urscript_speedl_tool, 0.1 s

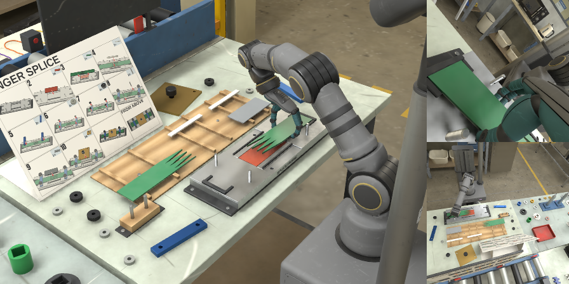R 167 916 1336, -4 100 -5, 78 0 -62, 52, tips 13 7 104, 20 72 106, 5 71 105. Base. Camera 953, -1 58 81, 100 2 0

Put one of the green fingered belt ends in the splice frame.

speedl(in_tool([0.000, 0.000, 0.000, 0.00, 0.00, 0.00]), a=5)
rq_move(85)
set_thumb([0.000, -0.017, 0.000])
set_index([0.000, 0.010, 0.000])
set_middle([0.000, 0.012, 0.001])
set_base([0.000, 0.000, 0.00])
